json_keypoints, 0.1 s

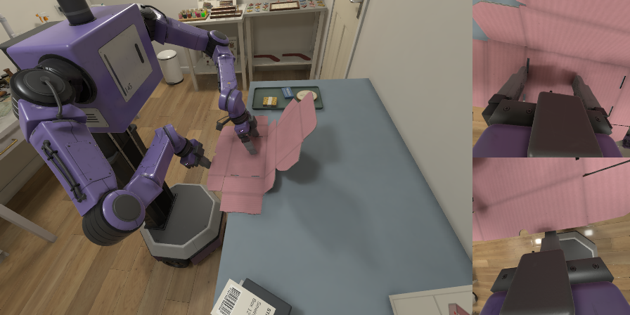R 301 -54 -16, 47 18 -87, -1 -98 -21, 0. L 474 45 19, 35 0 -94, -1 -100 0, 94. Base. Camera 545 -588 623, -16 66 -73, 99 13 -10
{"right": {"points": [244.7, -76.1, 87.7, 300.8, -44.6, -14.0, 300.6, -64.2, -18.2]}, "left": {"points": [432.0, 45.5, 131.1, 473.9, -11.7, 18.8, 474.8, 101.9, 18.8]}, "base": [0.0, 0.0, 0.000]}

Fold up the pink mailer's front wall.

{"right": {"points": [262.0, -79.7, 112.1, 309.0, -45.0, 6.8, 308.8, -64.4, 2.2]}, "left": {"points": [433.0, 46.1, 121.5, 473.5, -10.9, 8.7, 474.4, 102.8, 8.9]}, "base": [-0.2, 0.0, 0.000]}
